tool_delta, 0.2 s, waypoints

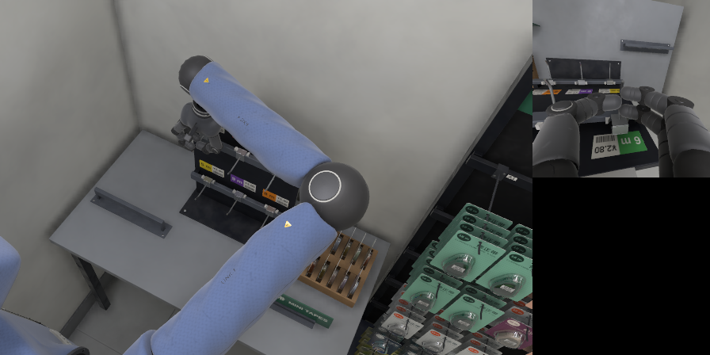R -109 1128 873, -15 98 12, -88 -18 44, 0, tips 0 -11 159, 15 8 160, -15 8 160. Base. Camera 1533, 6 82 56, 100 -8 0

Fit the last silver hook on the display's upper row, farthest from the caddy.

R496499508498501499501t500510494i500491495m500491495 B500500500
